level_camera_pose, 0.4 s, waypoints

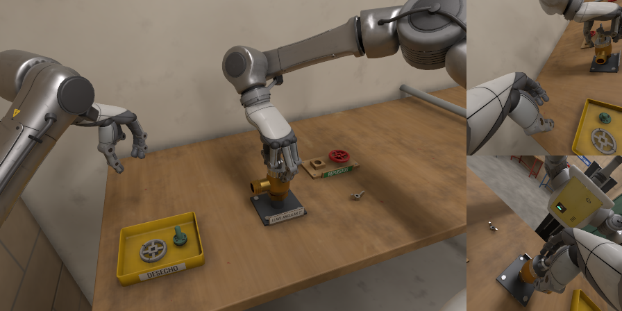R 73 384 521, -2 100 0, 47 1 -88, 54, tips 13 15 134, 26 85 135, 7 85 135, -11 44 71. L -241 318 489, 0 100 0, -38 0 -93, 39, tips 14 -23 134, 25 -78 135, 7 -79 135, -11 -44 71. Base. Camera 510, -4 55 83, 100 7 0
R518596380498600500547501412054t500500500i500500500m500500500r500500500 L440579372500600500462500407039t500500500i500500500m500500500r500500500 B500500500

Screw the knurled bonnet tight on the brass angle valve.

R518596380499600501600501492054
